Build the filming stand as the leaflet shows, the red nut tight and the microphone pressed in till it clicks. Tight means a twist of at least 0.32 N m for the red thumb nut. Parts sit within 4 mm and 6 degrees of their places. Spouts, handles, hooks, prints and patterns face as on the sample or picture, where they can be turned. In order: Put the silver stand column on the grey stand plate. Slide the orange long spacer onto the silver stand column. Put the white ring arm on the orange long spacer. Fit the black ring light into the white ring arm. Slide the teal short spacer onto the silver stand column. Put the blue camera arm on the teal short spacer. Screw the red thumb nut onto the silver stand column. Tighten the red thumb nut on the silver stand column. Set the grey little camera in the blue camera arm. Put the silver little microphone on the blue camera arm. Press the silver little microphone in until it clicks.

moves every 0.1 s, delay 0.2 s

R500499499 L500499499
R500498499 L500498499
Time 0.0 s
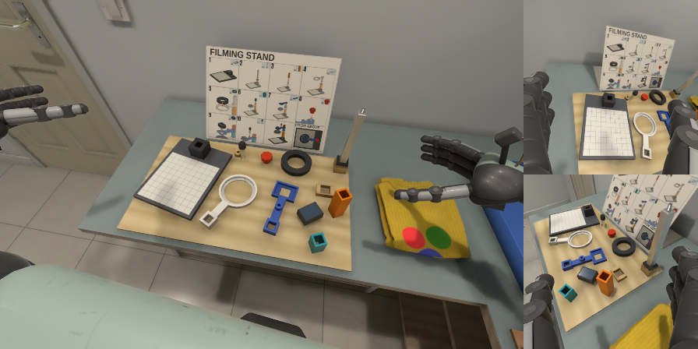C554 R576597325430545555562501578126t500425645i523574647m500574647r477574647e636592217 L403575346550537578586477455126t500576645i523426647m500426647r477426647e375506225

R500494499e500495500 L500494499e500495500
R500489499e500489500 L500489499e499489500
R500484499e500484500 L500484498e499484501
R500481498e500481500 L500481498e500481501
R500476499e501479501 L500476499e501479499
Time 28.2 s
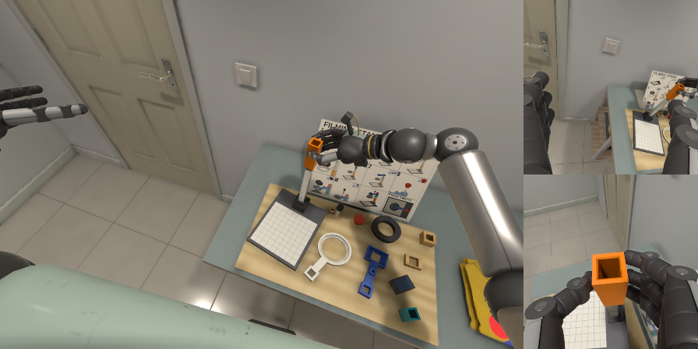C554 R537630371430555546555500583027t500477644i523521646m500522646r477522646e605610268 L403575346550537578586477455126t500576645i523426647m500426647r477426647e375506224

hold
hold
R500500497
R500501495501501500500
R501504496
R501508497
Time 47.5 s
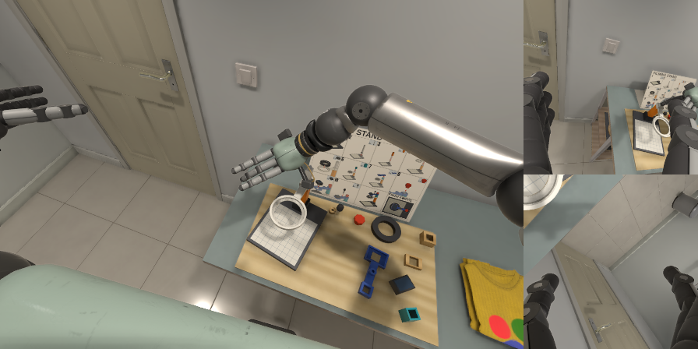C554 R501635353435575508432447449119t500430645i523602629m500567647r477598633e603578293 L403575346550537578586477455126t500576645i523426647m500426647r477426647e376506224

R523505506483528511500
R526508504483528511500
R529511504484528511500
R532513503484527510500
R536516503483527510500r500504496
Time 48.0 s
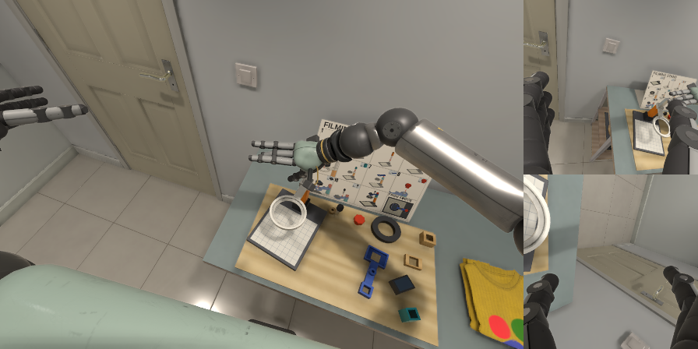C554 R512638357429566522434426508119t500430645i523602629m500567647r477599633e612590280 L403576346550537578586477455126t500576645i523426647m500426647r477426647e375506224

R538518502483527511500
R540521500484527511500
R543523498484527511500
R545525495485527511500r500504496
R547526494485527511500e513509468
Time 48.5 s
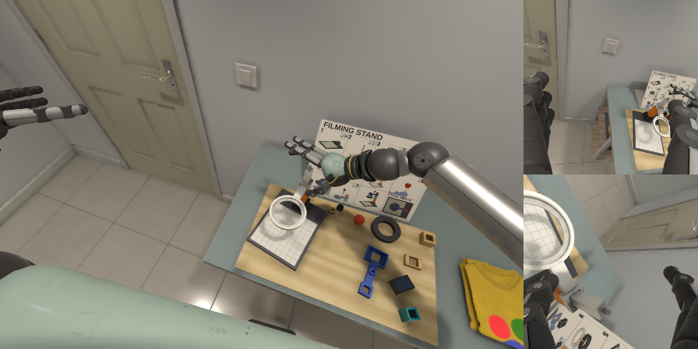C554 R532648359432562538467427560120t500430645i523602629m500567647r477598633e619598264 L403576346550537578586477455126t500576645i523426647m500426647r477426647e375506224

R546526492486525511500e512506471
R545526492487523510500
R545527490488523509500r500504496
R547526488489523509500
R545525487490522509500r500506494
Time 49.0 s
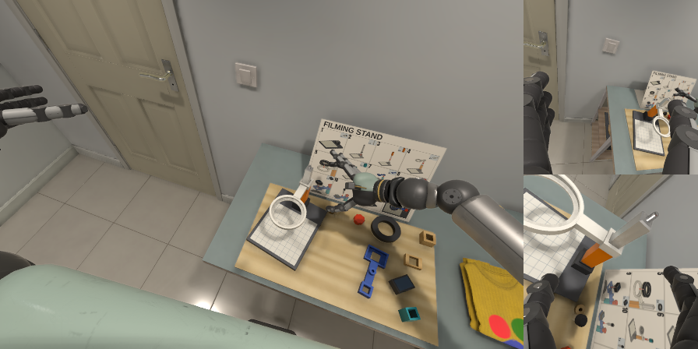C554 R558662357441562552516446583120t500430645i523602629m500567647r477598633e625602248 L403575346550537578586477455126t500576645i523426647m500426647r477426647e375506224

R544525486490521509500
R544525485491521508500
R544524484491521508500r500504496
R545524482491521508500
R544523481492520508500e503499482
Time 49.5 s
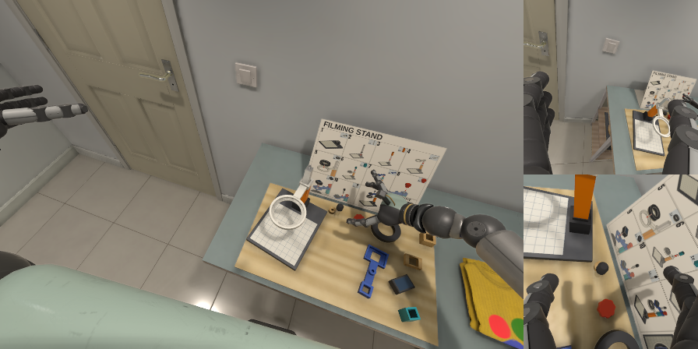C554 R583677351454564561557469576120t500430645i523602629m500567647r477599632e627604234 L403575346550537578586477455126t500576645i523426647m500426647r477426647e375506224

R543523481493520508500e502499484
R543523482493519507500e500501486
R540522482493518507500r500504496e498503489
R535522485494517506500e497504494
R526521492496513505500
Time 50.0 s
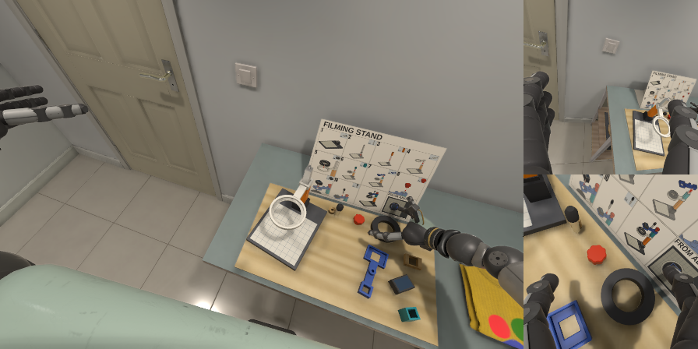C554 R607690342468569565585490552120t500430645i523602629m500567647r477598633e628605226 L403575346550537578586477455126t500576645i523426647m500426647r477426647e375506224

R514518499497508503500
R504513503r500504496
R499508504
hold
hold
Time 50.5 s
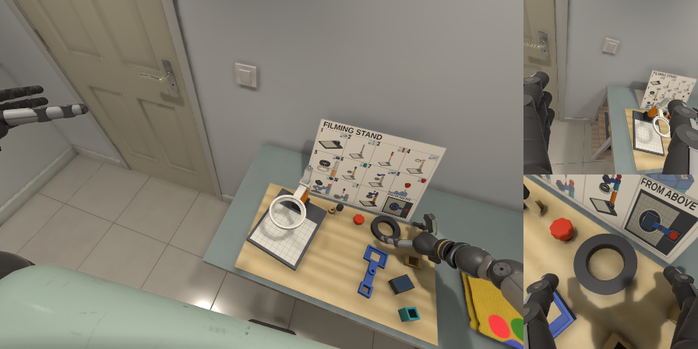C554 R617700340474571566593499537120t500430645i523602629m500567647r477598633e624608229 L403575346550537578586477455126t500576645i523426647m500426647r477426647e375506224

Rr500504496
hold
hold
hold
R500499500r500504496
